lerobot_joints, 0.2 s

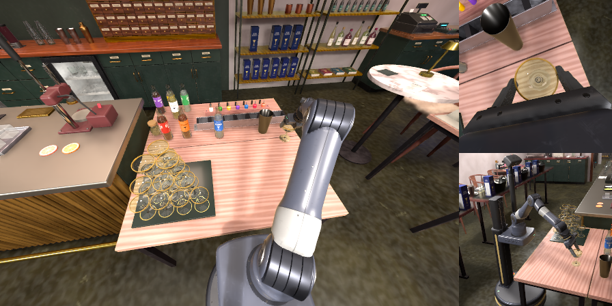R joints 29 56 54 20 43 -37, 699 -288 209, 53 -3 -85, -5 -100 0, 83. Torso joints 545. Base. Head -7 48. Camera 20 143 777, 66 -8 -74, -12 -99 0
{"j1.pos": 28.5, "j2.pos": 55.6, "j3.pos": 53.8, "j4.pos": 20.1, "j5.pos": 42.6, "j6.pos": -37.2, "grip.pos": 75, "t1.pos": 545.0, "forward.pos": 0.0, "left.pos": 0.0, "turn_left.pos": 0.0, "pan.pos": -7.0, "tilt.pos": 48.0}

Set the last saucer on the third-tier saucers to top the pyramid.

{"j1.pos": 25.3, "j2.pos": 48.6, "j3.pos": 62.4, "j4.pos": 19.6, "j5.pos": 41.2, "j6.pos": -36.2, "grip.pos": 73, "t1.pos": 545.0, "forward.pos": 0.0, "left.pos": 0.1, "turn_left.pos": 0.0, "pan.pos": -7.0, "tilt.pos": 47.9}
